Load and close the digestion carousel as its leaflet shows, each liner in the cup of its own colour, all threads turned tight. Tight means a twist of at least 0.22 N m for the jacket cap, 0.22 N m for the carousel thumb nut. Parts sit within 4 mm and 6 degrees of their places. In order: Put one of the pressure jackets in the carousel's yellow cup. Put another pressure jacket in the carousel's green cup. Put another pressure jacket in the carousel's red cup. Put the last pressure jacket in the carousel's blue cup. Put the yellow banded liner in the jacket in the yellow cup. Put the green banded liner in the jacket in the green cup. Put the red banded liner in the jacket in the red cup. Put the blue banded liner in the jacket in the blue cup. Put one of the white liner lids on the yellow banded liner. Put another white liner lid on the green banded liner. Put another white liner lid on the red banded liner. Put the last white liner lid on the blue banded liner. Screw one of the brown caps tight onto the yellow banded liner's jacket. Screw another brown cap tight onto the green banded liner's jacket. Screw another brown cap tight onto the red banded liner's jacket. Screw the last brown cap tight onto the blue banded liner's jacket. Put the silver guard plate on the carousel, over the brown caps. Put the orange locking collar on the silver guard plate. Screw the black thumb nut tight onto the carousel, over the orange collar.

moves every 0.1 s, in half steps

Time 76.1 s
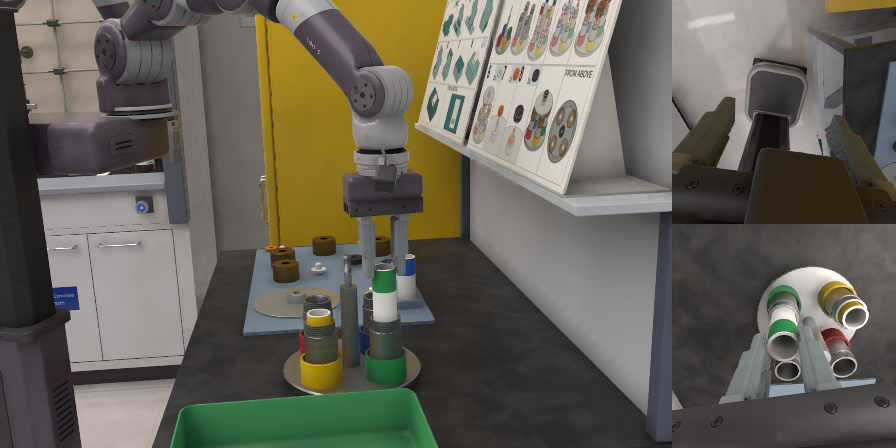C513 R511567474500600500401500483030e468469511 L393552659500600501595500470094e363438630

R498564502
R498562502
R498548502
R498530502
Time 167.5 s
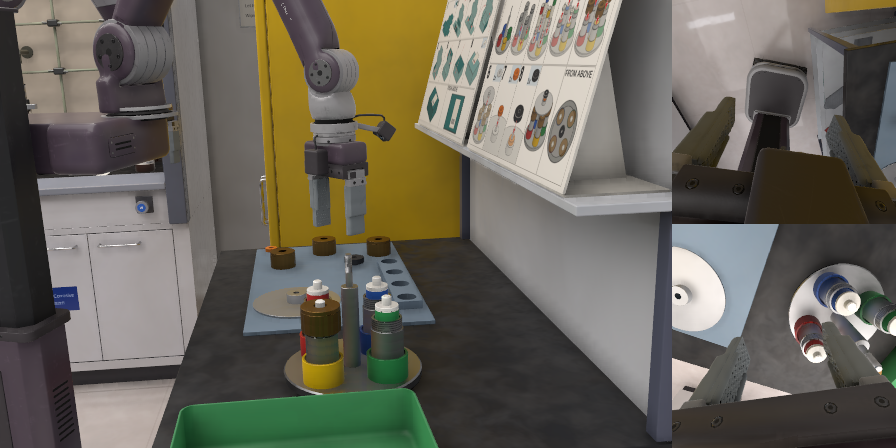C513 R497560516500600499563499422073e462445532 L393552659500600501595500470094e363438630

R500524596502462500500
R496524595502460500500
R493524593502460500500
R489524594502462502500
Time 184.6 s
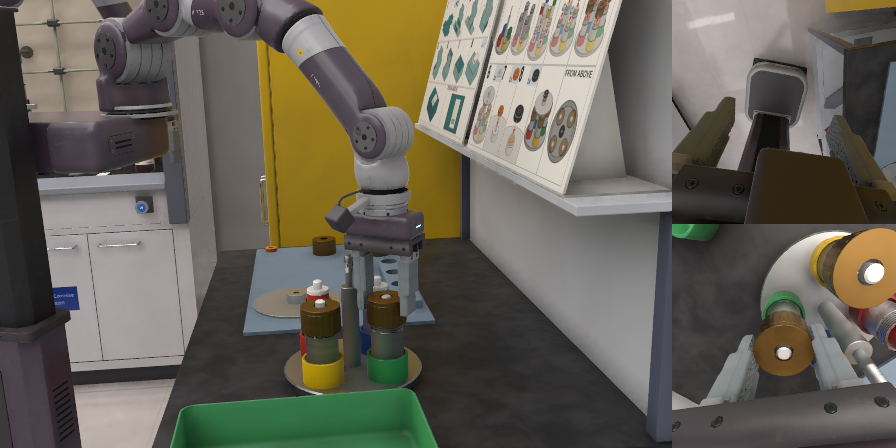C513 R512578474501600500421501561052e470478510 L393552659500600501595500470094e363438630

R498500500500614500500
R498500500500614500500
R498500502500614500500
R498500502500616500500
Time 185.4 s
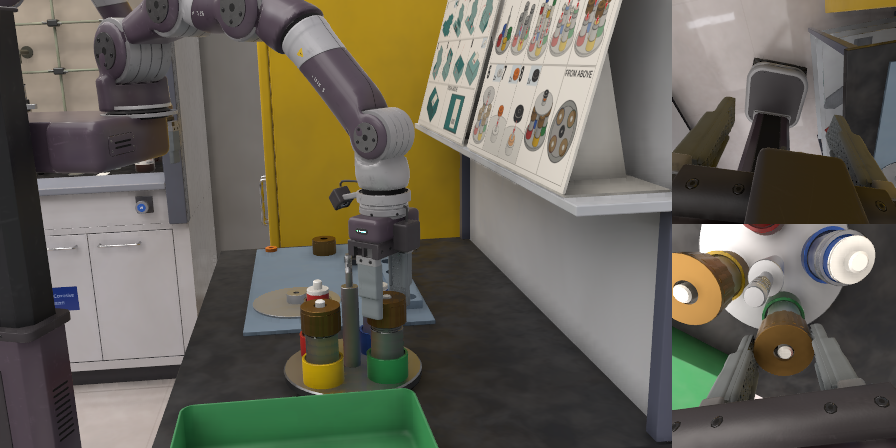C513 R512578474500600499572500569052e470478510 L393552659500600501595500470094e363438630

R498502502500616500500
R498502502500614500500
R498500502500614500500
R498500502500614500500
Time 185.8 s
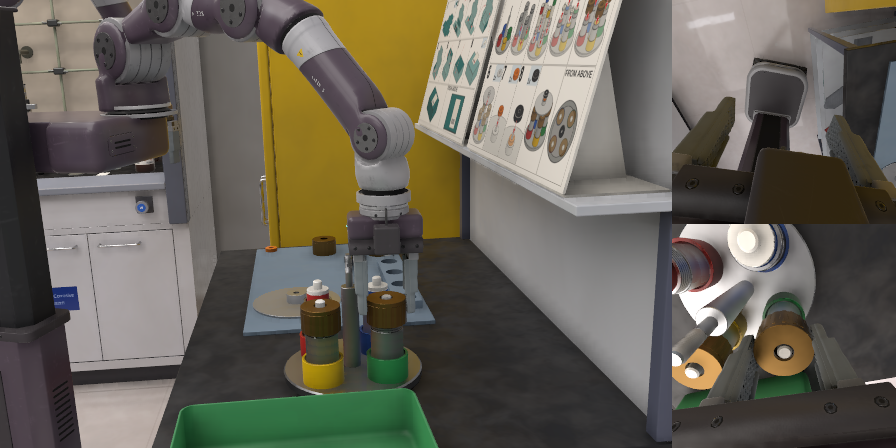C513 R512579474500600500599500490052e470479510 L393551659500600501595500470094e363438630

R498502502500616500500
R498502502500614500500
R498500502500614500500
R500500502500616500500
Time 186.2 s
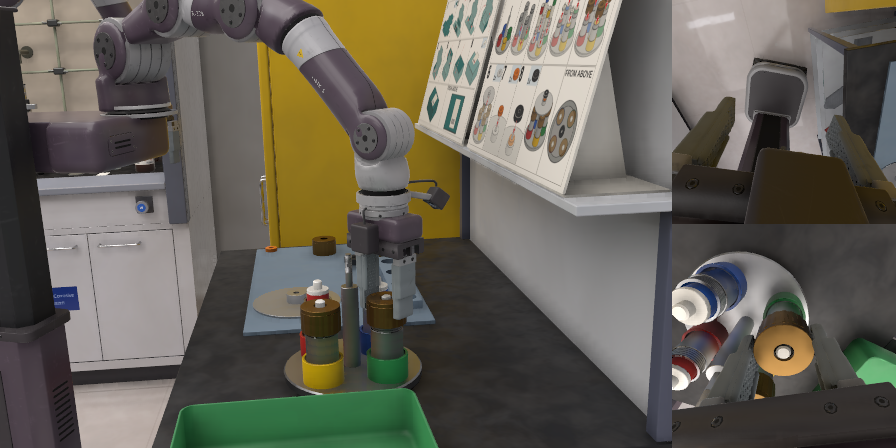C513 R512579474500600500557500418052e470479510 L393551659500600501595500470094e363438630

R500500502500614500500
R500502502500612500500
R498502502500602500500
R498502502500588500500
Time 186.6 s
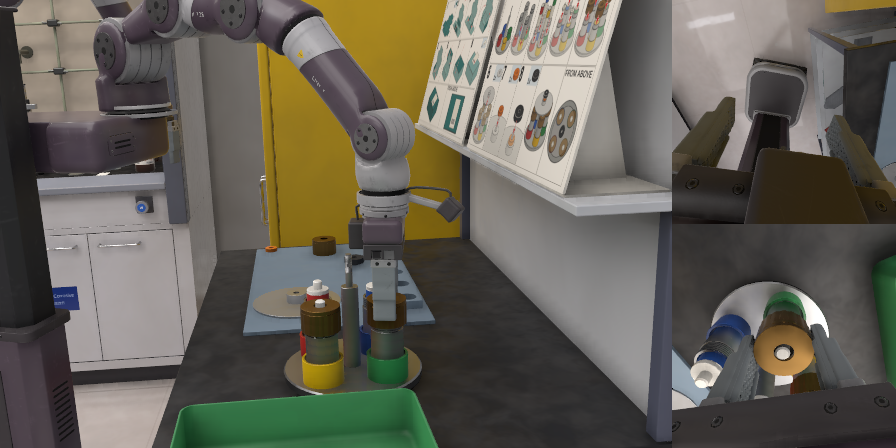C513 R512579474500600500478500403052e470479510 L393551659500600501595500470094e363438630

R500500500500556500500
R500500500500522500500
hold
hold
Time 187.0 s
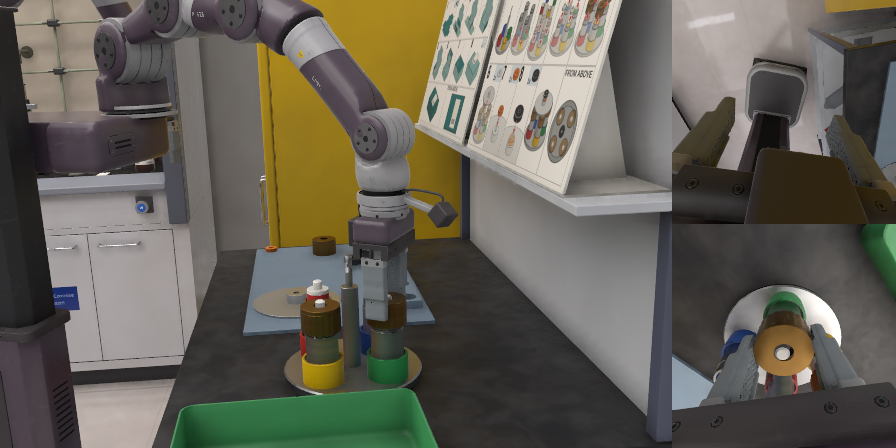C513 R512579474500600500454500411052e470479510 L393552659500600501595500470094e363438630

R498500502500498498510
R498500502500498500508
R500500500500498500500
R500496500500472500500
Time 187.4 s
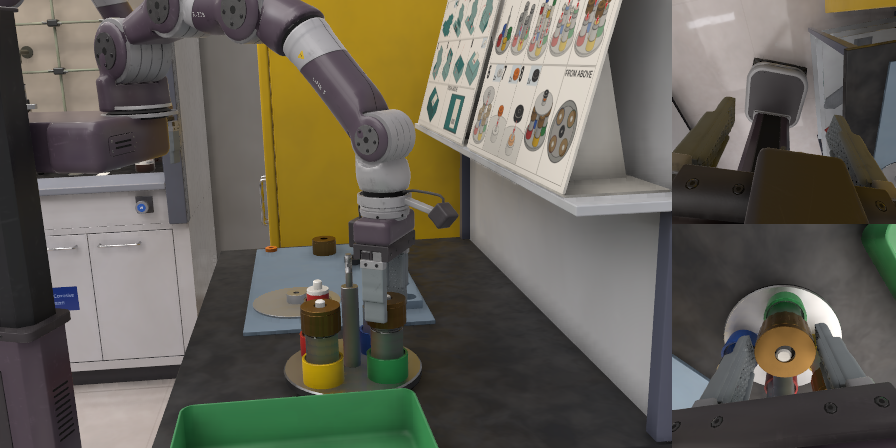C513 R512579475500600500454500411060e470479510 L393551659500600501595500470094e363438630

R496494501500440500500
R496496501500412498500
R498498500500394498500
R498498500500386500500
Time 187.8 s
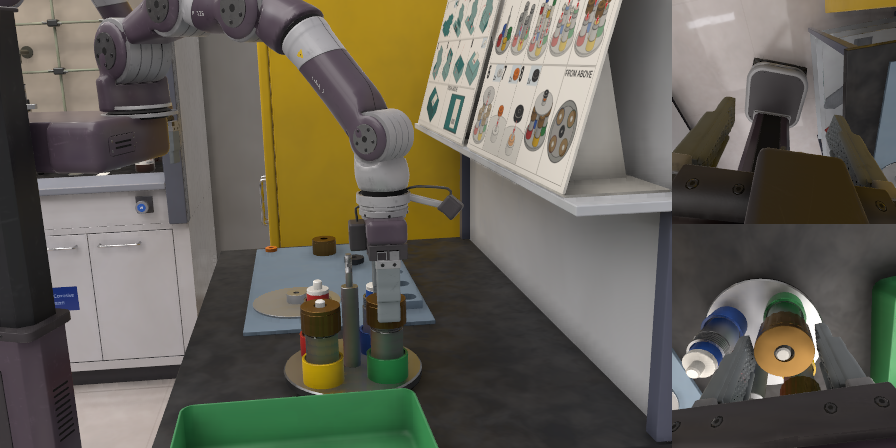C513 R512579474500600500513500401060e470479510 L393551659500600501595500470094e363438630

R498498500500384500500
R498498500500386500500
R498496500500386500500
R498496502502386500500
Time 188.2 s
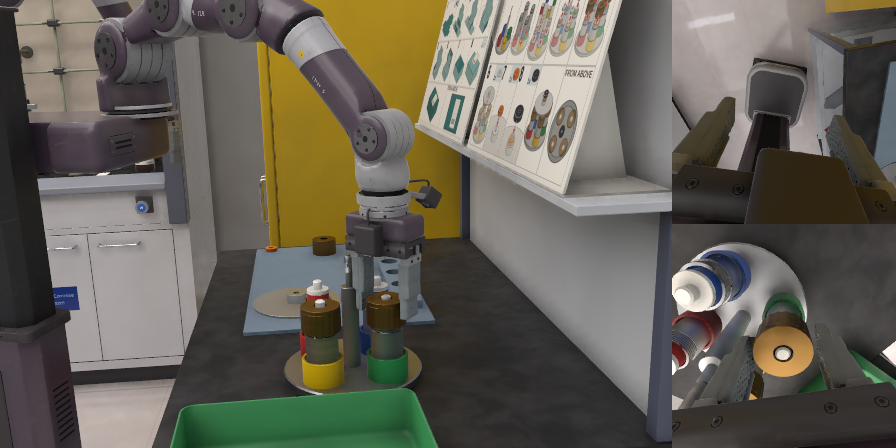C513 R512579474500600499584499446060e470478510 L393551659500600501595500470094e363438630

R498498502502384500500
R498498500500386500500
R498498500500386500500
R498498500500384500500
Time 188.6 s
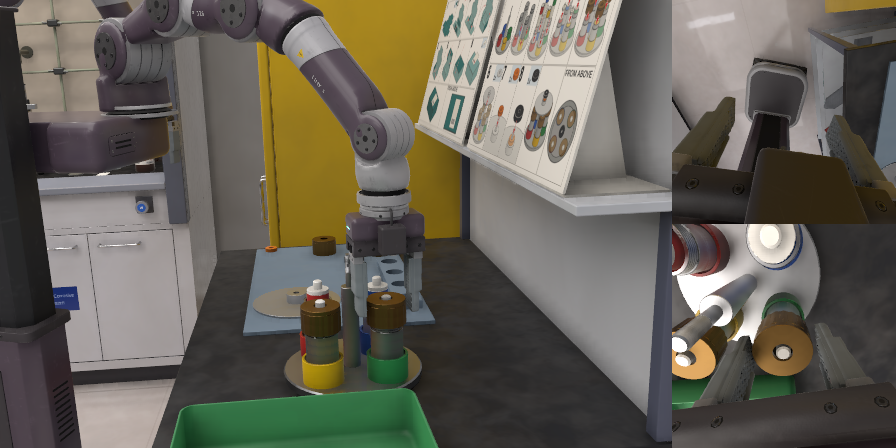C513 R512579474500600500596500528060e470479510 L393551659500600501595500470094e363438630

R498498500500384500500
R496498501500386500500
R497498503500386500500
R498498500500386500500
